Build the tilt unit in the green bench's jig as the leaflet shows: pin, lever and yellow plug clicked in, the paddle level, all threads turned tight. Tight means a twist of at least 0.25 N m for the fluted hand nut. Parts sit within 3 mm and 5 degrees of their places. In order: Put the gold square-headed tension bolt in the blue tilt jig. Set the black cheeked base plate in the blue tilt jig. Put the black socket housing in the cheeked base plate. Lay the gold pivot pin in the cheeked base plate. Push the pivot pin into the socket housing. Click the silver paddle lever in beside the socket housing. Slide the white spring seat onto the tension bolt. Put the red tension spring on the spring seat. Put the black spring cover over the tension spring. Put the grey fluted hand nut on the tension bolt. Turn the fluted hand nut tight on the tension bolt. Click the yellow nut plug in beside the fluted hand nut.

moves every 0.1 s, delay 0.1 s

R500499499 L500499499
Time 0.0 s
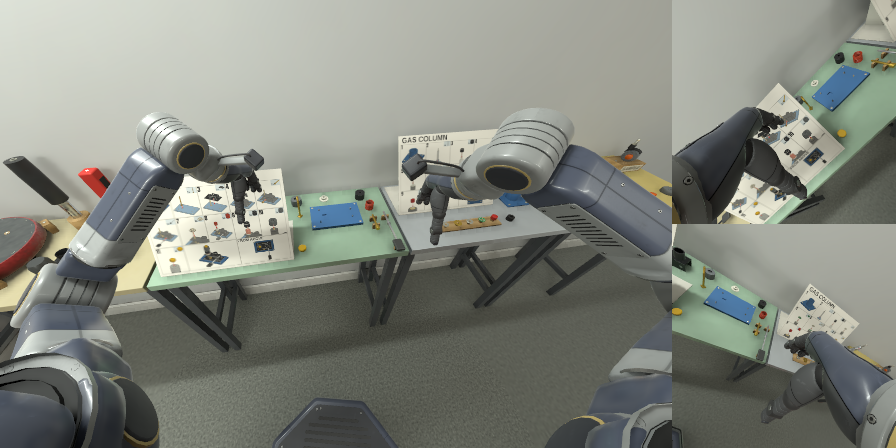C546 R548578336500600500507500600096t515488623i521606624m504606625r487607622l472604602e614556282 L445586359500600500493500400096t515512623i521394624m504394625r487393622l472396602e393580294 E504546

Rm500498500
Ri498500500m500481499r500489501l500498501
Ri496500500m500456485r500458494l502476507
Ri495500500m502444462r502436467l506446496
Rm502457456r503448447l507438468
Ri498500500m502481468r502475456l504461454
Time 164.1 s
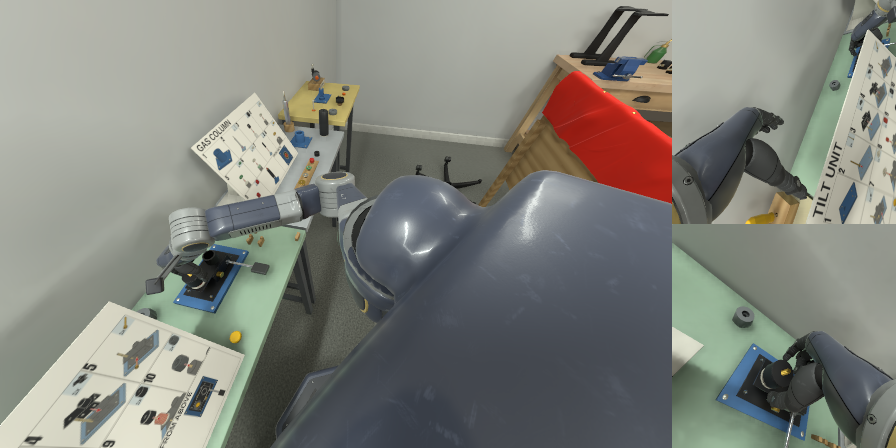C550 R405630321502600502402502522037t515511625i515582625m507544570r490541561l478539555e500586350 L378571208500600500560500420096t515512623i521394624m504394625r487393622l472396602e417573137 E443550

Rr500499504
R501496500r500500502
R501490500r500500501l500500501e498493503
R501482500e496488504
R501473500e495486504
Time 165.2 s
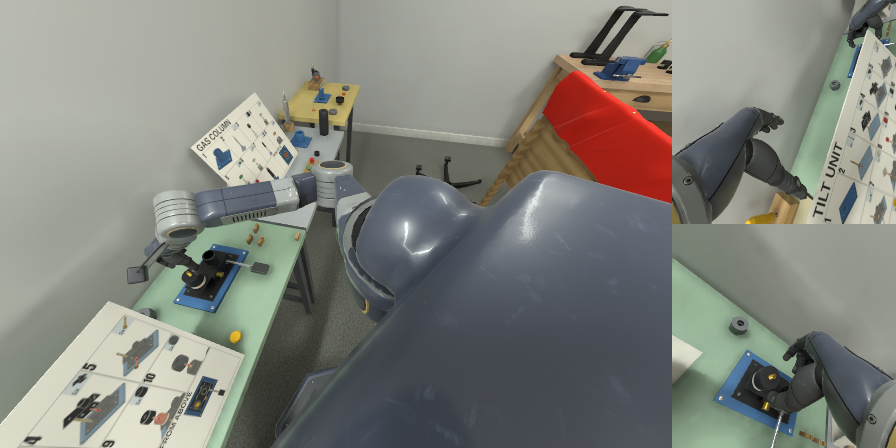C550 R405620320502600502402501522037t515511625i515582625m507543574r490540566l479539559e498580352 L378571208500600500560500420096t515512623i521394624m504394625r487393622l472396602e417573137 E443550

Rt500495501i502507501m499501512
Rt500486500i505516500m498510532
Rt500480499i506517500m499539547
Rt500482498i506516498m500559538
Ri505509498m501546519
Rm502530503
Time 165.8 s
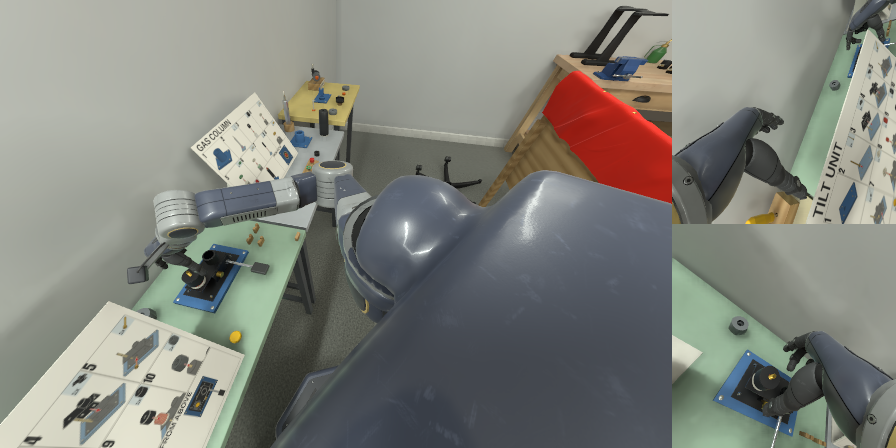C550 R405620320502600502402502522082t515492624i521602625m505576622r490540566l479539559e498580352 L378571208500600500560500420096t515512623i521394624m504394625r487393622l472396602e417573137 E443550

hold
hold
Rm500502500
hold
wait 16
R497495499501493501500t500504501i500497501m500498500
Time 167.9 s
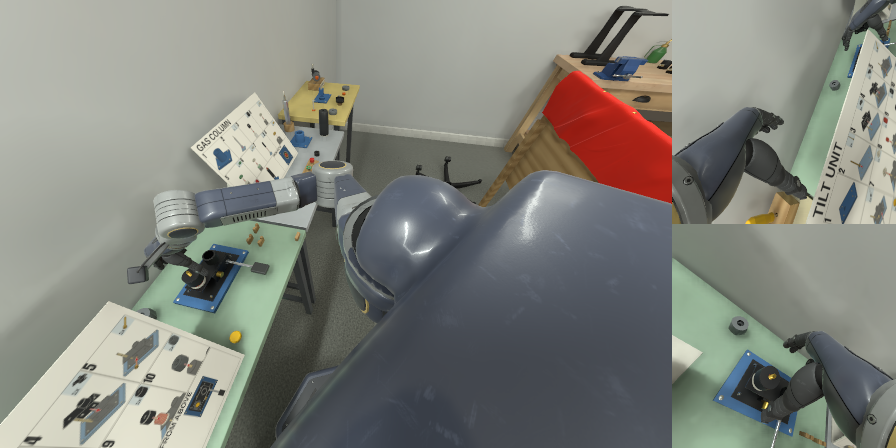C550 R405620320502600502402502522096t515488623i524606624m506606625r490540566l479539559e498580352 L378571208500600500560500420096t515512623i521394624m504394625r487393622l472396602e417573137 E443550

R492491496502485501500t500514501i500486501m500490500
R487490492502478500500t500516501i500484501m500488500
R484492488502474500500t500513500i500487500m500488500
R481496484502473501500t500512500i500488500m500488500
R479500481502473501500t500507500i500494500m500488500e478495493
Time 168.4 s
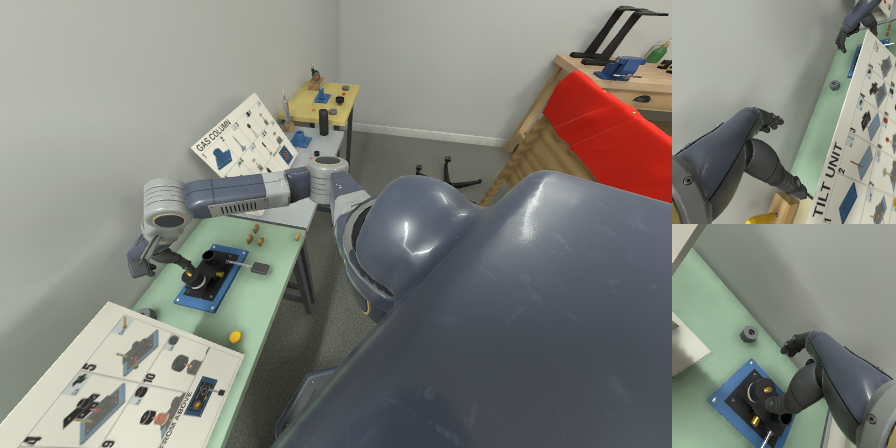C550 R398616316500600506401501486071t515505624i524589625m506593625r490540566l479539560e492577351 L378571208500600500560500420096t515512623i521394624m504394625r487393622l472396602e417573137 E443550

R477505480502472501500t500506500i500495500m500490500e475497490
R477510480502472502500i500497500m500495500e474503486
R477516479502472502500t500503500i500498500m500500499
R477521480502472502500t500508500i500495500m500498500r500500499l500500499
R477527482501473503500t500501500i500499500r500500501l501500500
